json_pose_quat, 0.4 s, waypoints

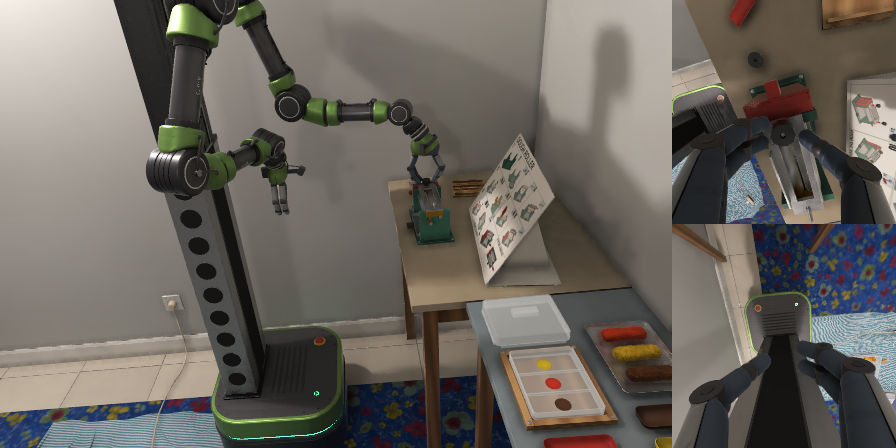R 145 -16 962, -1 -4 -100, 0 -100 4, 28, tips 0 -24 146, 12 22 147, -12 22 147. L 598 118 941, 1 -1 -100, 93 -36 2, 32, tips 0 25 145, 12 -24 147, -12 -24 147. Base. Camera 406 -1361 1659, -7 86 -50, 99 1 -12
{"right": {"position": [0.145, -0.016, 0.962], "rotation": [0.018, 1.000, -0.002, -0.004], "gripper": 0.028, "thumb": [0.000, -0.024, 0.146], "index": [0.012, 0.022, 0.147], "middle": [-0.012, 0.022, 0.147]}, "left": {"position": [0.598, 0.118, 0.941], "rotation": [0.008, 0.825, 0.565, 0.003], "gripper": 0.032, "thumb": [0.000, 0.025, 0.145], "index": [0.012, -0.024, 0.147], "middle": [-0.012, -0.024, 0.147]}, "base": [0.000, 0.000, 0.000]}

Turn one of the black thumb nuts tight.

{"right": {"rotation": [0.014, 1.000, -0.002, 0.001], "gripper": 0.029, "thumb": [0.000, -0.023, 0.146]}, "left": {"position": [0.598, 0.118, 0.939], "rotation": [0.005, 0.838, 0.545, 0.006], "gripper": 0.021, "thumb": [0.000, 0.020, 0.145], "index": [0.012, -0.018, 0.147], "middle": [-0.012, -0.019, 0.147]}}
